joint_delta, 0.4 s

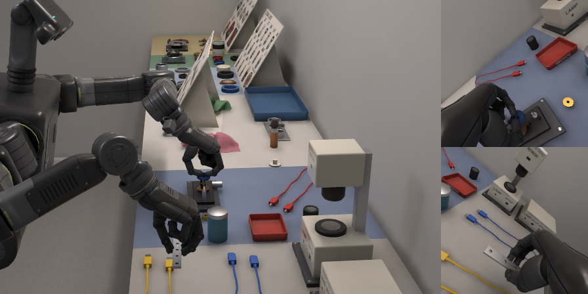R joints 119 99 -87 119 -96 76 -158, 405 -455 127, -1 0 -100, 100 -3 -1, 10, tips 15 34 124, 23 59 125, 6 59 125, -10 38 58, -22 41 51. L joints 98 17 -81 110 54 -98 87, 489 -21 69, 0 0 -100, -100 2 0, 1, tips 18 -34 106, 20 -54 108, 6 -45 62, -10 -42 56, -22 -41 51. Torso joints 175. Base. Camera 381 -1491 733, 9 93 -37, 99 -10 0

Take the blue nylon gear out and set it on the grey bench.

R500500500500500500501490t502523491i498490497m499488494r500500500l501499500 L509604519563528513463499t500493497i501508495m500501501r500500500l501501501 B500500500
